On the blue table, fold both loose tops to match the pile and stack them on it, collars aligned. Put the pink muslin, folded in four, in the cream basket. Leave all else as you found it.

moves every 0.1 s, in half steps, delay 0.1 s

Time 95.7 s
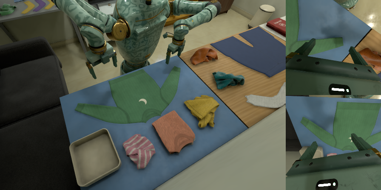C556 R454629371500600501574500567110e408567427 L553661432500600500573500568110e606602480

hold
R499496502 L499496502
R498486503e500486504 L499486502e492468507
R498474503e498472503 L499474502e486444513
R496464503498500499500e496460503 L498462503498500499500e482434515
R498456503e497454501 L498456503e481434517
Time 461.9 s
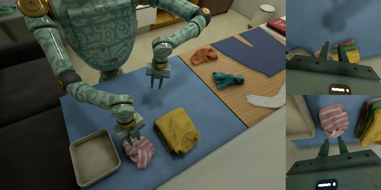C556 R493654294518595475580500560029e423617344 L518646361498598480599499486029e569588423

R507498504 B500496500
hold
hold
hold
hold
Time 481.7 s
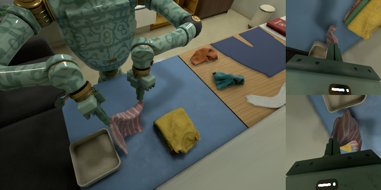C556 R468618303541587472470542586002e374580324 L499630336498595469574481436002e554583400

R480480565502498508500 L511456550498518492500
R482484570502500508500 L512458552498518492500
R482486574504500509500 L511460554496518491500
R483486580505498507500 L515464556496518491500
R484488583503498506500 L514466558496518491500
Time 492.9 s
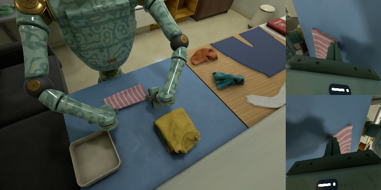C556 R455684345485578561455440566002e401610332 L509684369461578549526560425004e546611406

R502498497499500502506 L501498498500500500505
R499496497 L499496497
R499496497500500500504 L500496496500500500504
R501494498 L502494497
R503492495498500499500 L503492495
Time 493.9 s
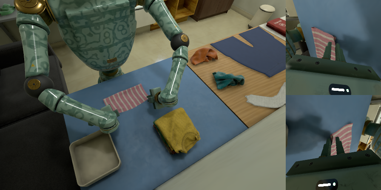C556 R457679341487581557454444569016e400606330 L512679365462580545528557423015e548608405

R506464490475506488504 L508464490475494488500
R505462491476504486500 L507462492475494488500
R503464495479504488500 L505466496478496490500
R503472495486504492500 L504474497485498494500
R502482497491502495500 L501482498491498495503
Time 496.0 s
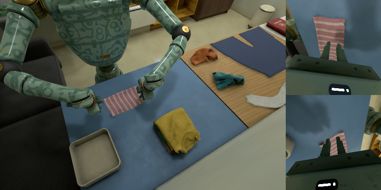C556 R441669346503592538460466585020e370600342 L498669365473592526528534410021e547602412

hold
hold
hold
hold
hold
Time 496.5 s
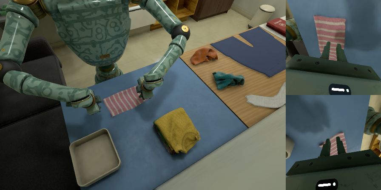C556 R440668347503592538460466585020e370600343 L498669365473593526528534410021e547602412

R503498506498504499500 L502500501498502499500
R508498511497508501500 L504500500498506499500
R513498521496516500500 L505498503496514500500
R522498530493524501500 L507496504494520499500
R527496538491528500500 L511498504492522498500
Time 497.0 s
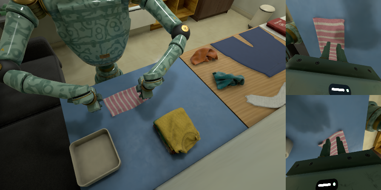C556 R443668351507594534471469590020e369600343 L499668366476593526520531407021e547602412

R531496543489532499500 L514498503491526500500
R533498543489536499500 L514500503491528500500
R536498543490536501503 L511500504492528498500
R538498544491536500500 L512500502490528497500
R539498542489534499500 L512498502489528499500
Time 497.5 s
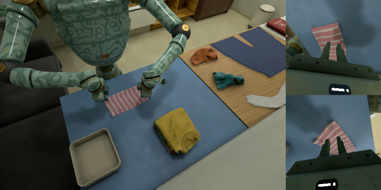C556 R452668362515596521500478598023e373601343 L502668366483596524497523403021e548602414

R539498542489534499500 L511498504489528499500
R538498539488534500500 L511500504492528498503
R540500538488536500500 L511500504492528498500
R541500537491536500500 L509500505491528500500
R543500538493536501500 L509500505490530501500
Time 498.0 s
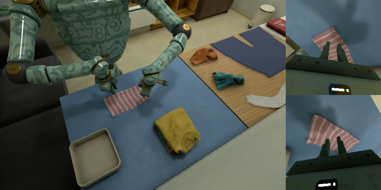C556 R463668372520598506532488594023e385603344 L505668367490598519471515405024e549602416

R543502538493534501500 L508502507494532503500
R544504536495534502500 L508504507495534504500
R544506536495534502500 L506506506495534504500
R546508537495534502500 L506508506495534504500
R546512537495534502500 L508510507494536506500
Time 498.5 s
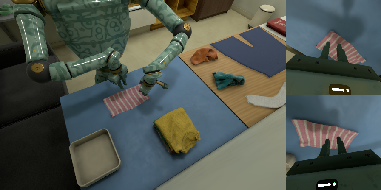C556 R475669382518598494559494580023e403605349 L507670369492598517443509418024e550604419

R547514535496534503500 L506512506496536507500
R549516536497534501500 L506514506497536505500
R549516536496534500500 L506516506495536504500
R548518533495532502503 L506516506494534506500
R544516531495530502500 L506516506495532504500
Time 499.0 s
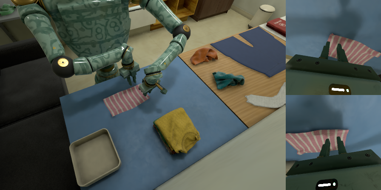C556 R488674391512598485581498558026e421608360 L509674370492598516419503441024e550607422

R540514527496526500500 L505514503495526504500
R528510520498518499500 L501510503498518503500
R517506511498512499500 L501506503499512502500
R507502504
hold
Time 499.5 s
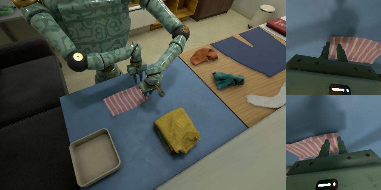C556 R494676395509598481589500545026e429609368 L510676371492598515411500455024e550609423

hold
R500502500 L500502500
R503506499 L500504500
R507510499 L499510502497500501500
R508514498 L501514503496500503500
R511520497502500501500 L503520504496500503500
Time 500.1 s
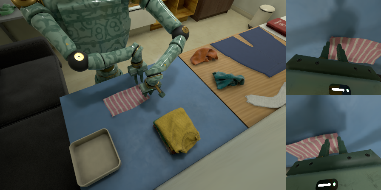C556 R496679395510598481589500545026e429610369 L510678371491599514411499455024e550610424

R509524496 L501522503496500503500
R507522499 L499522502
R504520500 L496520503
R502514501 L497514501
R500508500 L499508502
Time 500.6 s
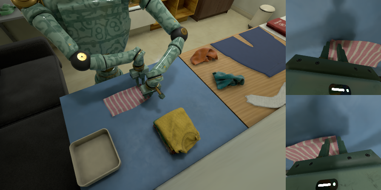C556 R498684395509598482589500545026e430612372 L510684372490599513411497455024e549613426

hold
L500500500
R499500502
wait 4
R498500499 L503500504
R497500498 L506502506
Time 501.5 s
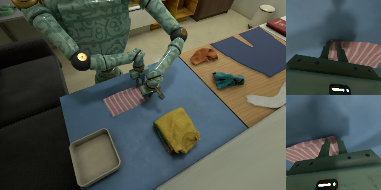C556 R497685395509598482589500545026e430613372 L511684372490599513411497455024e549613426

hold
hold
hold
R500502500
L500502500
R500504500 L500504500
